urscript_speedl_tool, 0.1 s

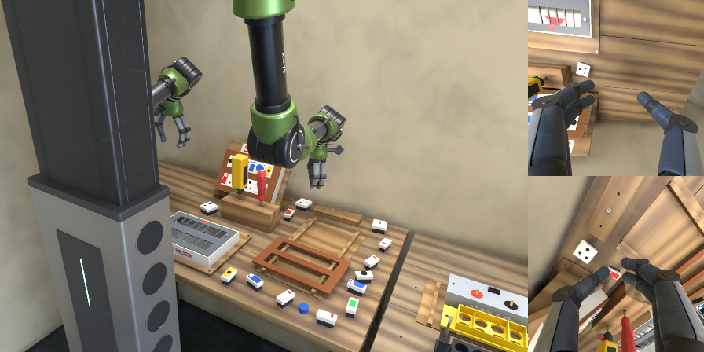R 183 537 1143, -2 100 -4, 21 -4 -98, 16, tips 0 -17 146, 12 16 146, -12 16 147. L -288 425 1199, 0 100 0, -87 0 49, 60, tips 0 39 146, 12 -38 147, -12 -38 147. Base. Camera 676, 1 41 91, 100 -3 0

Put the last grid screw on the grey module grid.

speedl(in_tool([0.146, -0.018, 0.155, -0.01, -0.01, 0.31]), a=5) # right
rq_move(224) # right
set_thumb([0.000, 0.000, 0.000]) # right
set_index([0.000, 0.000, 0.000]) # right
set_middle([0.000, 0.000, 0.000]) # right
speedl(in_tool([0.000, 0.000, 0.000, 0.00, 0.00, 0.00]), a=5) # left
rq_move(133) # left
set_thumb([0.000, 0.000, 0.000]) # left
set_index([0.000, 0.000, 0.000]) # left
set_middle([0.000, 0.000, 0.000]) # left
set_base([0.000, 0.000, 0.00])
